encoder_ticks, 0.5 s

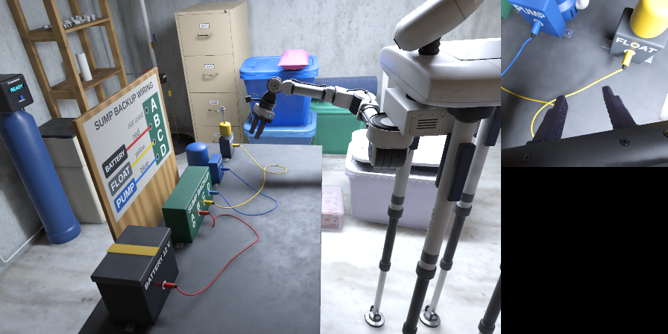R joints 97 93 -78 91 106 -77 -29, 676 -383 133, 43 19 -88, 41 -91 1, 50. Torso joints 597. Base. Camera 618 986 776, 5 -86 -51, -100 -2 -7
3148,3102,1164,3087,3256,1169,1718,50,597,0,0,2048

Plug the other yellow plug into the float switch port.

3183,3100,1194,3135,3291,1123,1672,50,597,0,0,2048
